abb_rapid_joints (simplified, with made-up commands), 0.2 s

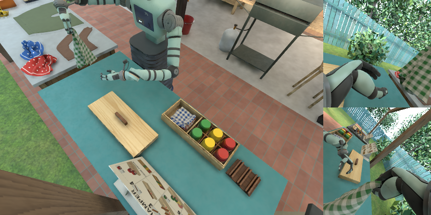R joints 90 48 -42 80 116 -83 14, 601 -68 1143, 12 16 -98, 50 84 20, 0, tips 11 39 102, 18 46 104, 3 46 104. L joints 31 34 -12 98 93 -49 53, 568 118 943, 1 -96 -29, -100 -1 0, 33, tips 13 -18 104, 18 -62 105, 4 -63 105. Torso joints 220. Base. Camera 883 836 1646, -44 -33 -83, -68 73 7
T_ROB_R: MoveAbsJ [89.8,48.1,-42.4,80.2,116.0,-82.9,14.4], v10, fine, tool0;
T_ROB_R: g_MoveTo 0.0;
T_ROB_R: Set_thumb [11.0,39.1,101.7];
T_ROB_R: Set_index [17.8,46.4,103.8];
T_ROB_R: Set_middle [3.2,46.2,104.0];
T_ROB_L: MoveAbsJ [30.9,33.9,-11.8,97.6,93.5,-49.2,52.9], v10, fine, tool0;
T_ROB_L: g_MoveTo 32.6;
T_ROB_L: Set_thumb [12.7,-17.6,104.4];
T_ROB_L: Set_index [17.7,-62.1,105.3];
T_ROB_L: Set_middle [3.6,-63.4,105.1];
Set_torso [219.7];
Set_base [0.0,0.0,0.0];

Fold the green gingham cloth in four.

T_ROB_R: MoveAbsJ [90.2,45.9,-40.9,74.8,122.6,-87.3,5.8], v150, fine, tool0;
T_ROB_R: Set_thumb [13.7,43.3,100.1];
T_ROB_R: Set_index [17.4,42.5,102.3];
T_ROB_R: Set_middle [3.3,46.4,103.8];
T_ROB_L: MoveAbsJ [30.3,32.7,-11.7,98.3,93.6,-48.0,53.2], v50, fine, tool0;
T_ROB_L: g_MoveTo 29.2;
T_ROB_L: Set_thumb [12.6,-18.4,104.2];
T_ROB_L: Set_index [17.7,-60.4,105.3];
T_ROB_L: Set_middle [3.6,-61.7,105.1];
Set_base [0.0,-0.1,0.0];
